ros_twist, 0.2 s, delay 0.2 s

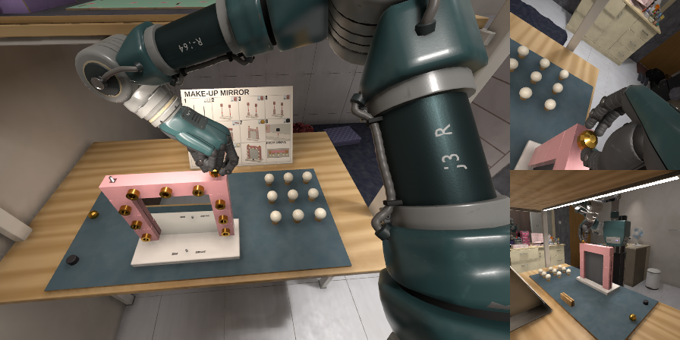R 451 -37 296, 0 0 -100, -37 -93 0, 22, tips 13 27 124, 24 65 125, 5 63 125, -10 43 56, -22 42 51. Base. Head -17 45. Camera 132 -25 593, 68 -21 -71, -29 -96 0

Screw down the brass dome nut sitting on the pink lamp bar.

twist: {linear: {x: -0.006, y: 0.002, z: -0.002}, angular: {x: 0.00, y: 0.01, z: 1.93}}
gripper: {position: 0.032}
thumb: {thumb_x: 0.001, thumb_y: -0.010, thumb_z: 0.002}
index: {index_x: 0.000, index_y: 0.006, index_z: 0.000}
middle: {middle_x: 0.000, middle_y: 0.010, middle_z: 0.000}
ring: {ring_x: 0.001, ring_y: -0.001, ring_z: 0.015}
little: {little_x: 0.002, little_y: -0.008, little_z: 0.023}
cmd_vel: {linear: {x: 0.000, y: 0.000}, angular: {z: 0.00}}
head: {pan: 0.00, tilt: 0.00}
